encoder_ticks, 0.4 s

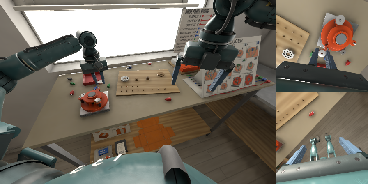R joints 115 30 -91 101 -66 96 -107, 408 -86 220, 0 0 -100, 0 -100 0, 110. L joints 84 60 -75 98 88 -101 74, 466 326 103, 0 1 -100, -60 80 0, 23. Torso joints 392. Base. Camera 109 22 425, 71 19 -68, 26 -97 0
3358,2384,1010,3202,1294,3146,831,110,3009,2735,1196,3169,3054,902,2892,23,392,0,0,2048

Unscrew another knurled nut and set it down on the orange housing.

3357,2385,1010,3203,1294,3145,831,110,3004,2723,1204,3159,3049,900,2597,19,392,0,0,2048
